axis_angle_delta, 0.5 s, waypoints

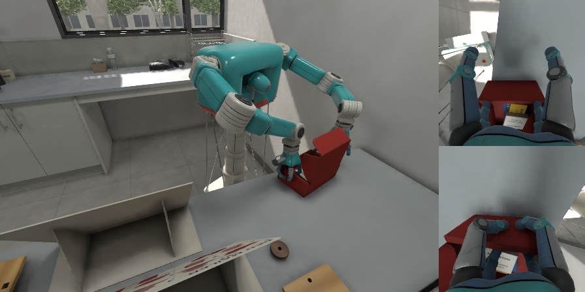R 435 -157 45, 17 -4 -98, -56 82 -13, 13, tips 0 -16 120, 17 0 120, 0 10 117, -10 0 118. L 500 105 82, -1 -3 -100, 81 58 -2, 126, tips 0 73 123, 73 0 123, 0 -72 124, -72 0 123. Base. Camera 676 -798 630, -59 57 -57, 69 72 0

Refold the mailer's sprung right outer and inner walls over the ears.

right position: 0.1 -0.1 0.3; rotation: 0.69 0.56 0.46 0.2; gripper: 0.0; thumb: 0.0 0.9 -0.4; index: -1.4 -0.2 -0.6; middle: 0.0 -0.8 -0.4; ring: 0.9 -0.2 -0.5
left position: -0.1 0.3 -1.3; rotation: 0.97 -0.20 0.16 2.4; gripper: 11.7; thumb: 0.0 -0.1 0.0; index: 0.0 0.0 0.0; middle: 0.0 1.7 0.4; ring: 1.1 0.0 0.4
base: 0.0 0.0 0.0
